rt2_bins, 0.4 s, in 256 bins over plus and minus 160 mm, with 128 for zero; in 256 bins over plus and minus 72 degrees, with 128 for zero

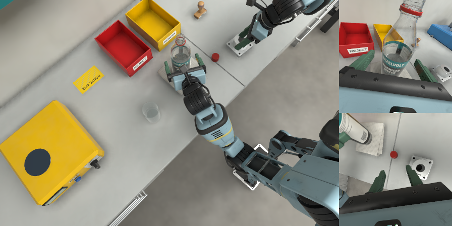R 526 -65 135, 34 32 -89, 41 -90 -16, 56. L 623 159 143, 81 -47 -34, -50 -87 0, 110. Camera 315 458 880, 25 -16 -95, -69 -72 -6

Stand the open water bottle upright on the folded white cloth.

0 128 128 128 128 128 128 125 85 152 156 128 128 128 0
